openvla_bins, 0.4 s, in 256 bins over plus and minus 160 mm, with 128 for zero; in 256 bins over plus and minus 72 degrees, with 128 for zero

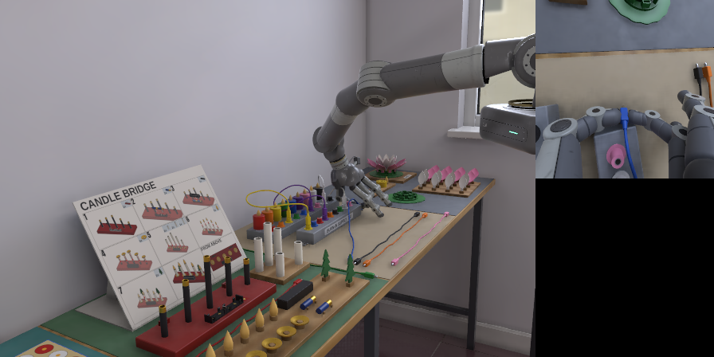R 323 101 1896, 44 83 34, 68 -7 -73, 7, tips 0 -17 157, 30 95 176, 0 13 159, -30 94 176. Base. Camera 570, -4 -97 -23

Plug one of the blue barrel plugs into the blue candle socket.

130 106 125 127 139 133 0 128 140 120 128 129 128 128 111 114 128 129 127 128 128 128
